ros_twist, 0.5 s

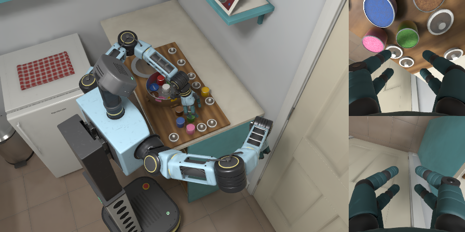R 482 -380 149, 10 0 -99, 0 100 0, 26, tips 19 -21 131, 19 21 131, -19 21 131, -19 -21 131. L 449 -14 108, 19 -27 -94, 81 59 0, 50, tips 19 33 131, 19 -33 131, -19 -32 131, -19 32 131. Base. Camera -180 -681 1337, 35 47 -81, 77 -64 -4

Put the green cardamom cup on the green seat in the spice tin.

right_twist: {linear: {x: 0.000, y: 0.001, z: 0.000}, angular: {x: 0.00, y: 0.00, z: 0.00}}
right_gripper: {position: 0.026}
right_thumb: {thumb_x: 0.000, thumb_y: 0.000, thumb_z: 0.000}
right_index: {index_x: 0.000, index_y: 0.000, index_z: 0.000}
right_middle: {middle_x: 0.000, middle_y: 0.000, middle_z: 0.000}
right_ring: {ring_x: 0.000, ring_y: 0.000, ring_z: 0.000}
left_twist: {linear: {x: -0.001, y: 0.004, z: -0.041}, angular: {x: 0.00, y: 0.00, z: 0.00}}
left_gripper: {position: 0.057}
left_thumb: {thumb_x: 0.000, thumb_y: 0.008, thumb_z: 0.000}
left_index: {index_x: 0.000, index_y: -0.006, index_z: 0.000}
left_middle: {middle_x: 0.000, middle_y: -0.007, middle_z: 0.000}
left_ring: {ring_x: 0.000, ring_y: 0.007, ring_z: 0.000}
cmd_vel: {linear: {x: 0.000, y: 0.000}, angular: {z: 0.000}}
